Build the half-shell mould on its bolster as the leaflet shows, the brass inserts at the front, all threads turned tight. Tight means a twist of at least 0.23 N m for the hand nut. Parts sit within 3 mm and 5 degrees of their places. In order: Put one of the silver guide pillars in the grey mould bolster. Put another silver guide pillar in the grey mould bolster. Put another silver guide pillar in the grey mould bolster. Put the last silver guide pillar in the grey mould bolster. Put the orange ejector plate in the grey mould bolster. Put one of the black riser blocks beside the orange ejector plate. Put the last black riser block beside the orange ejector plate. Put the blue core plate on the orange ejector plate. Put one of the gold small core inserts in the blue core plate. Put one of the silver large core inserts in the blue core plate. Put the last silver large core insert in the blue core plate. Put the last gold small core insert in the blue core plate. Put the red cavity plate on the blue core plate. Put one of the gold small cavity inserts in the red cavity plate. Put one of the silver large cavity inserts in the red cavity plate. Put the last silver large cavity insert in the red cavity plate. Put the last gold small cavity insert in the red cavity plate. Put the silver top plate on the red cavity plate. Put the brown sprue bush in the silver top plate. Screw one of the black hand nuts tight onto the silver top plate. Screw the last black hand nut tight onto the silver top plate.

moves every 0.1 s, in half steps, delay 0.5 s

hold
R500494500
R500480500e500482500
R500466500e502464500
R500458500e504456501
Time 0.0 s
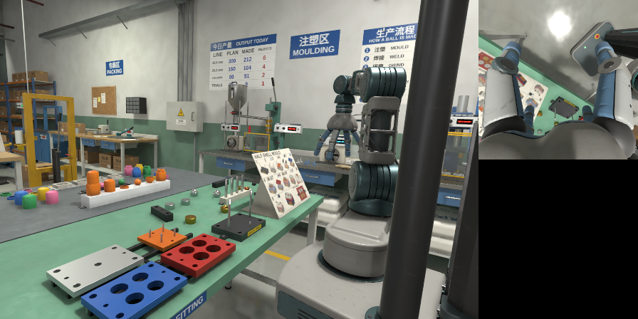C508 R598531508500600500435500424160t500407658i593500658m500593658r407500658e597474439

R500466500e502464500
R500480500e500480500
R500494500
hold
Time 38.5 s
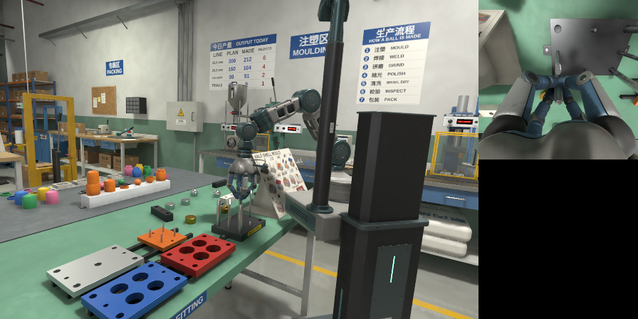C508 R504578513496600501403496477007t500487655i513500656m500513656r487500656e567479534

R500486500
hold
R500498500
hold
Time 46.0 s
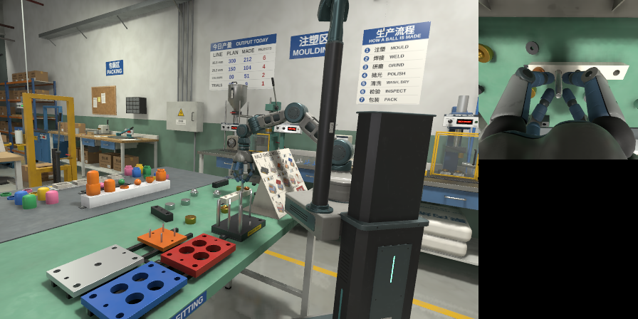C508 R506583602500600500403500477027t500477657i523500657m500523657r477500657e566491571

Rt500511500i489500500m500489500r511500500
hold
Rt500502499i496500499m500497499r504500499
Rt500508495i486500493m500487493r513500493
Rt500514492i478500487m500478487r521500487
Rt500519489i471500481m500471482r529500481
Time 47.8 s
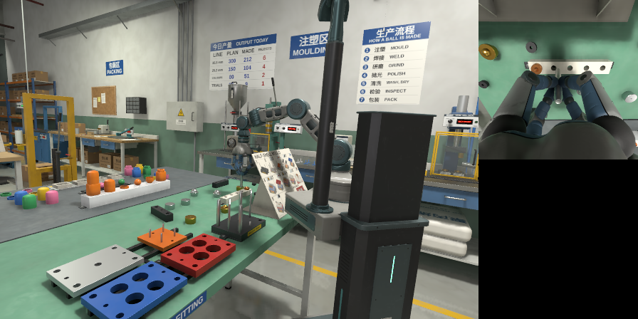C508 R502567592499600498403499477007t500487656i513500656m500513656r487500656e567485566

R465460397491500503500
R472460394492500501500
R487460391
R503458391
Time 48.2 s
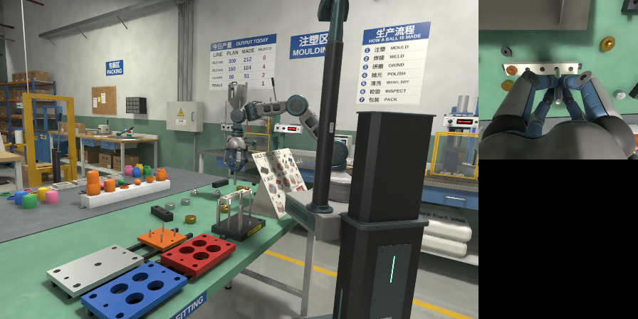C508 R493559571498600493403497478007t500487655i513500656m500513656r487500656e563482560

R522458394
R540460399500500500500e535480467
R555464405502500500500
R568466413506500499500
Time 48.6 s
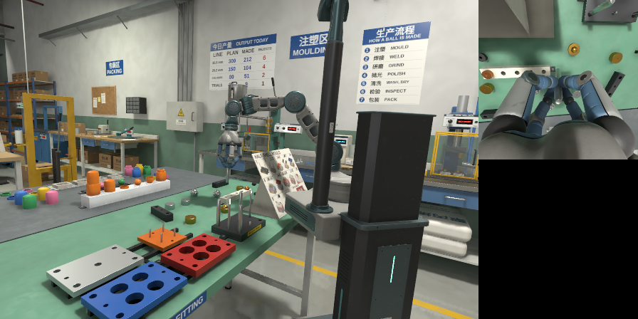C508 R487552551497599488403495478007t500487655i513500656m500513656r487500656e559478553

R577470421509500497500
R582478426509500497500
R584494430507500497500
R581514432507500497500
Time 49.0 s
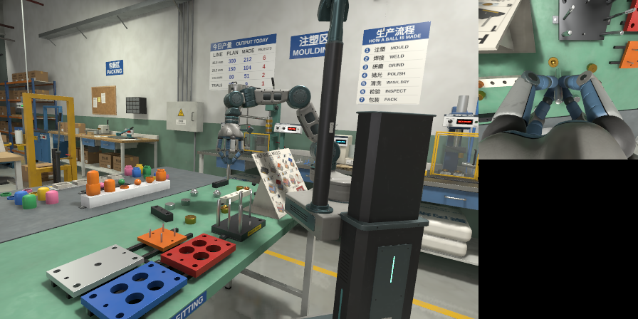C508 R494543527497599489403495478007t500487655i513500656m500513656r487500656e566473546

R570540440507500495500
R556566454507498497500
R539584470
R523592481502500498500
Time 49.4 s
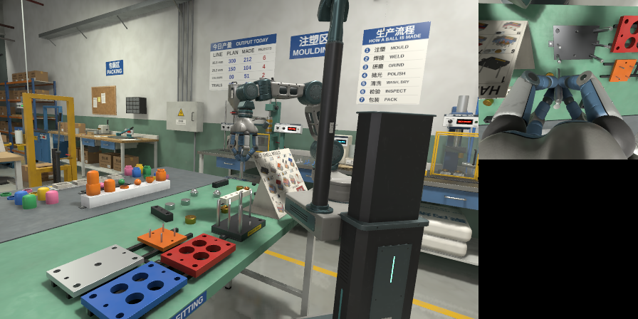C508 R511539512498600495402497478007t500487655i513500656m500513656r487500656e579469541

R509592491
R502590498
R502576500
R502554500
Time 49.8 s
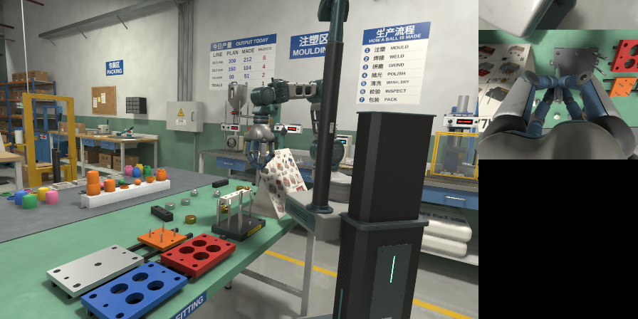C508 R522549502500600500403500477007t500487655i513500656m500513656r487500656e583468538

R500530500
hold
hold
hold
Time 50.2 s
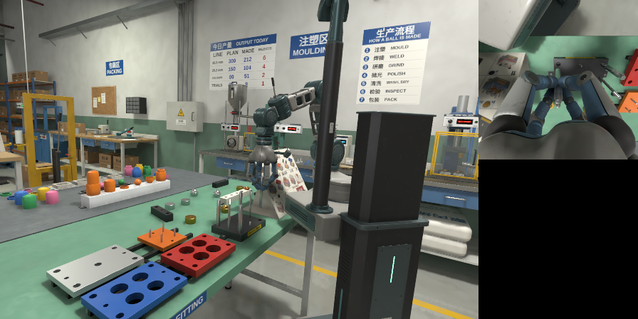C508 R524570500501600501403501478007t500487655i513500656m500513656r487500656e578471534

hold
hold
R500506500500500502500
R502512500
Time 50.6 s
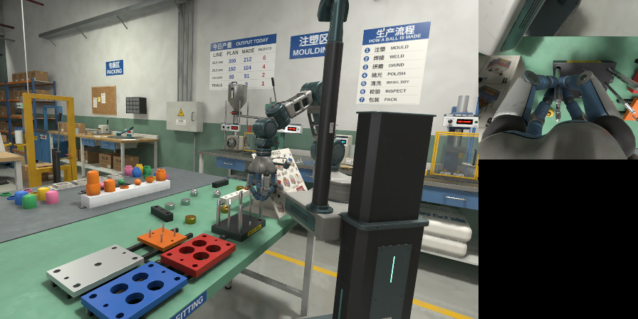C508 R524574500501600500403501478007t500487655i513500656m500513656r487500656e576471533

R502518500500500502500
R500518500
R500516500
R500512500
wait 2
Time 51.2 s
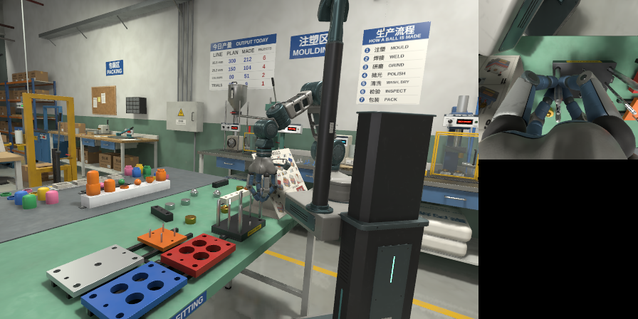C508 R524575500500600500403500478007t500487655i513500656m500513656r487500656e576472533

hold
R500506500
R500514500
R500518500
